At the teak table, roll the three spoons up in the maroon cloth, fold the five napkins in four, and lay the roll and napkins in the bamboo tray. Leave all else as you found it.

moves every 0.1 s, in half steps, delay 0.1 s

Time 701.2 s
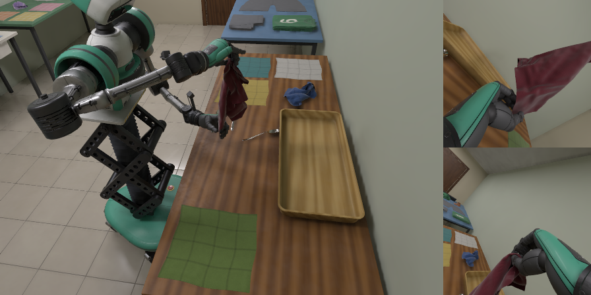C542 R502608478549571551549429551000t517546621i521557626m504550624r488549622l473587610e395604402 L491678478516486402401500484002t515460622i521443624m504443624r487444622l472442610e412689590

Lt500505502i500497501m500498501r500499500l500499500
Lt501495499i500503499m500500501r500501500l500501500
Lt503486495i500509497m501503500
Lt503481492i500511496m501506498r500502500
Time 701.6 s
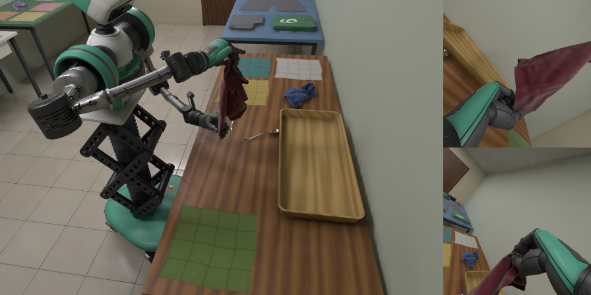C542 R502608478549571551549429551000t517546621i521557626m504550624r488549622l473587610e395604402 L491678478516486402401500484000t515457622i520443624m504444624r487445622l472443610e412689590

Lt503477488i499515494m501507497r500502500l500502500
Lt504477488i499516494m500507497
Lt504477488
Li499517493r500501500
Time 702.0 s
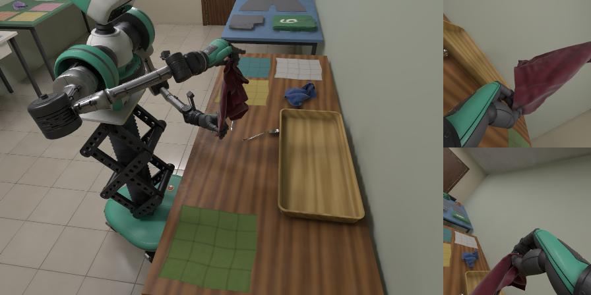C542 R502608478549571551549429551000t517546621i521557626m504550624r488549622l473587610e395604402 L491678478516486402401500484000t515453621i521442625m504446624r487447622l472446610e412689590

Li499518493m500507497r500501500l500501500
Lt504477488r500502500
Lm501507497
Li497518492m501508497l501501500
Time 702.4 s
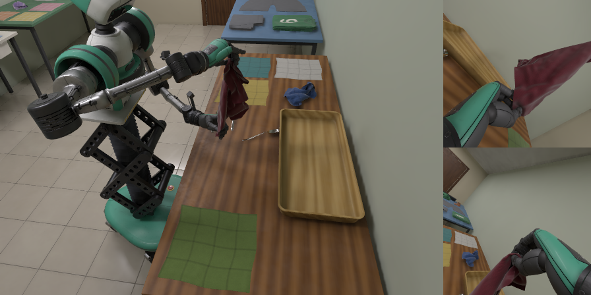C542 R502608478549571551549429551000t517546621i521557626m504550624r488549622l473587610e395604402 L491678478516486402401500484000t516451621i524443626m503447624r487449622l472447610e412689590

Li496518492r500501500l501502500
hold
Lt503478488
hold
hold
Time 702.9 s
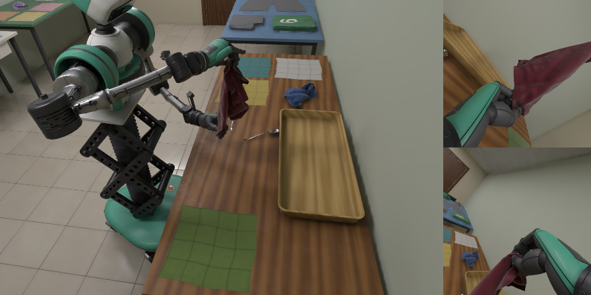C542 R502608478549571551549429551000t517546621i521557626m504550624r488549622l473587610e395604402 L491678478516486402401500484000t516451621i523443626m503446625r487450622l473449610e412689590

Li496519492
hold
hold
Li501521491r500501500
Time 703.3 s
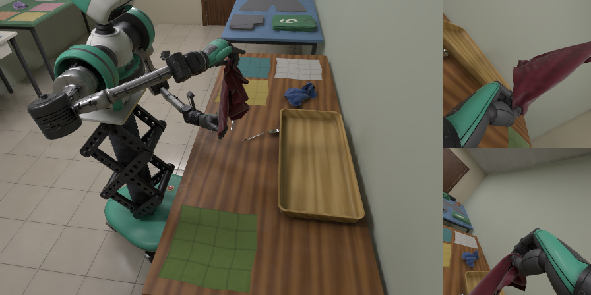C542 R502608478549571551549429551000t517546621i521557626m504550624r488549622l473587610e395604402 L491678478516486402401500484000t514450621i517440626m503448625r487450622l473449610e412689590

hold
hold
Li504523491m502508496
hold
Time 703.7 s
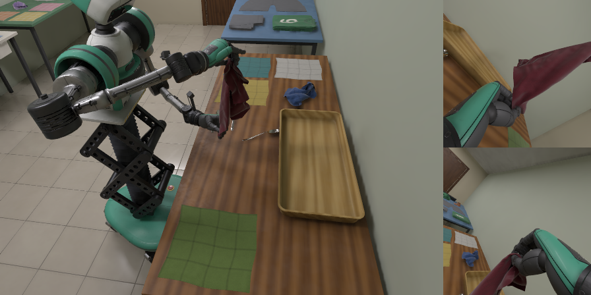C542 R502608478549571551549429551000t517546621i521557626m504550624r488549622l473587610e395604402 L491678478516486402401500484000t513451621i516440626m503448625r487451622l473449610e412689590

hold
hold
hold
hold
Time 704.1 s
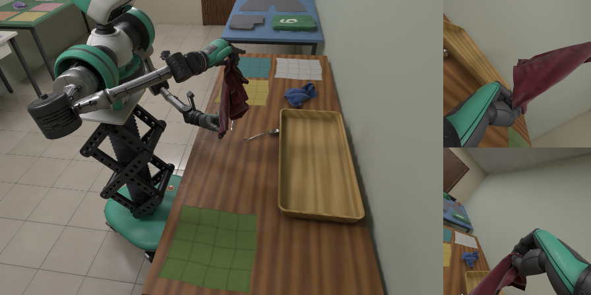C542 R502608478549571551549429551000t517546621i521557626m504550624r488549622l473587610e395604402 L491678478516486402401500484000t514451621i517440626m504447625r487451622l473449610e412689590

hold
hold
hold
hold
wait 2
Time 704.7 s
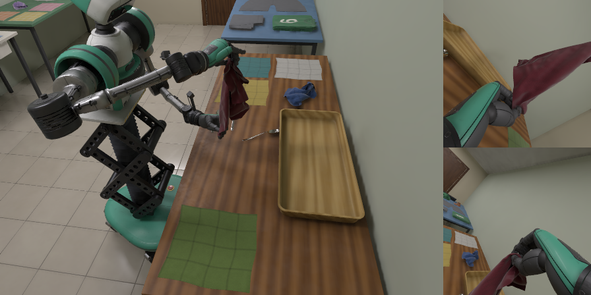C542 R502608478549571551549429551000t517546621i521557626m504550624r488549622l473587610e395604402 L491678478516486402401500484000t515451621i517439627m504447625r487451622l473449610e412689590

hold
hold
hold
hold
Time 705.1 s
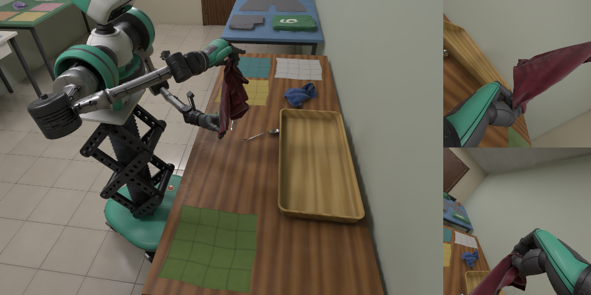C542 R502608478549571551549429551000t517546621i521557626m504550624r488549622l473587610e395604402 L491678478516486402401500484000t515451621i517439627m504447625r487451622l473449610e412689590

hold
hold
hold
hold
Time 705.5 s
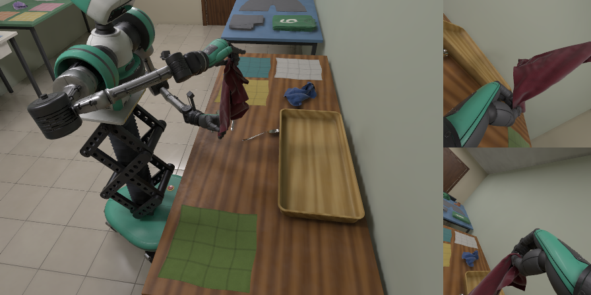C542 R502608478549571551549429551000t517546621i521557626m504550624r488549622l473587610e395604402 L491678478516486402401500484000t515450621i517439627m504447625r487451622l473449610e412689590

hold
hold
hold
hold
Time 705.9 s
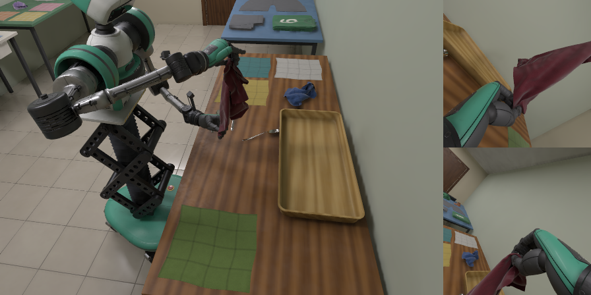C542 R502608478549571551549429551000t517546621i521557626m504550624r488549622l473587610e395604402 L491678478516486402401500484000t516450621i516439627m504448625r487451622l473449610e412689590

hold
hold
hold
hold
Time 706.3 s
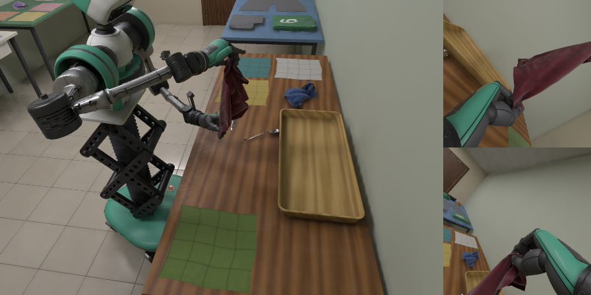C542 R502608478549571551549429551000t517546621i521557626m504550624r488549622l473587610e395604402 L491678478516486402401500484000t516449620i516439627m504448624r487451622l473449610e412689590

hold
hold
hold
hold
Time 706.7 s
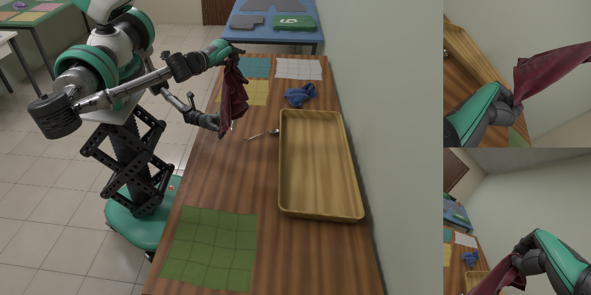C542 R502608478549571551549429551000t517546621i521557626m504550624r488549622l473587610e395604402 L491678478516486402401500484000t517449620i516439627m504449624r487451622l473449610e412689590

hold
hold
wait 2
R498502496 L500496504502500499500
R497504490500502500500 L501492506505500497500
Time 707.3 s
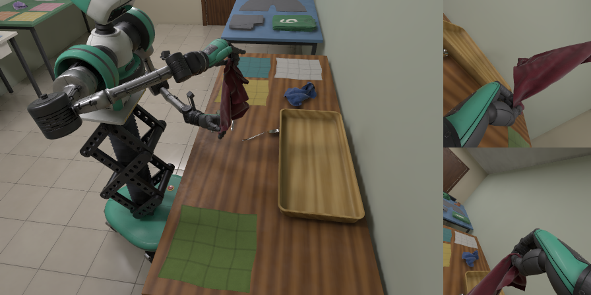C542 R502608478549571551549429551000t517546621i521557626m504550624r488549622l473587610e395604402 L491678478516486402401500484000t517449620i516439627m504449624r487451622l473449610e412689590

R496510479500504500500 L502484512508498494500
R494514471500504500500 L502478517511496492500
R492520463500504500500 L503472523514496488500
R492522459500506500500 L505468527518496486500
